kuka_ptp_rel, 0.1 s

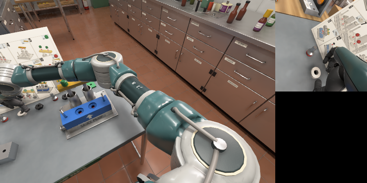R joints 83 14 -87 66 68 -54 28, 691 75 880, -2 2 -100, 88 48 0, 29, tips 16 16 107, 16 77 108, 6 43 75, -10 40 66, -21 39 60. Torso joints 629. Base. Head -47 49. Camera 108 -59 1348, 45 -48 -75, -73 -69 0

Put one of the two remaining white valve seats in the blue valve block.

PTP_REL {A1 -0.78, A2 -0.13, A3 0.14, A4 -0.24, A5 -0.68, A6 0.38, A7 0.02}
GRIP(26.7)
